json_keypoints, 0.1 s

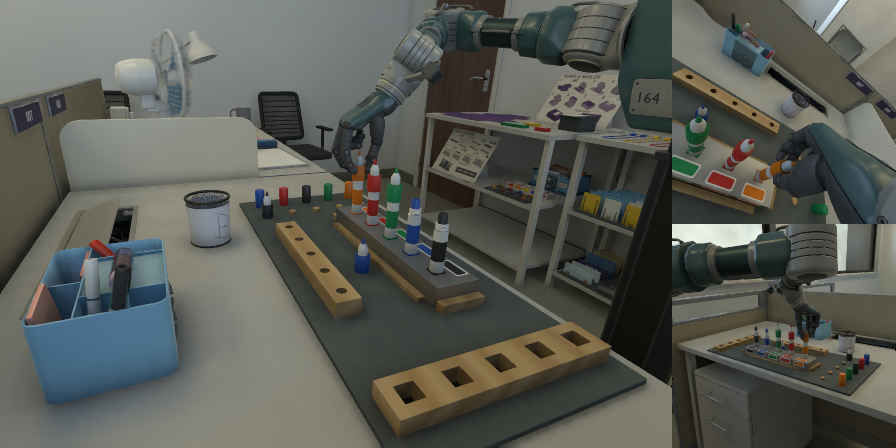R 501 -264 133, -1 1 -100, 99 -14 -1, 15, tips 12 33 126, 23 62 124, 3 64 123, -10 40 66, -21 39 59. Base. Camera 840 393 304, -38 -85 -36, -92 40 3
{"arm": {"points": [502.5, -264.6, 253.0, 484.0, -261.4, 133.2, 518.9, -266.4, 132.8], "thumb": [12.3, 32.9, 125.7], "index": [22.6, 62.3, 123.9], "middle": [3.1, 64.1, 123.1], "ring": [-9.8, 39.9, 65.9], "little": [-21.2, 38.7, 59.4]}, "base": [0.0, 0.0, 0.000]}

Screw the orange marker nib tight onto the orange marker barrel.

{"arm": {"points": [503.4, -263.2, 252.3, 494.9, -257.0, 132.3, 511.6, -269.1, 132.2], "thumb": [14.2, 48.4, 121.6], "index": [22.0, 56.0, 122.2], "middle": [3.8, 56.9, 120.1], "ring": [-9.9, 40.0, 65.3], "little": [-21.0, 39.1, 59.3]}, "base": [-0.1, -0.1, 0.000]}
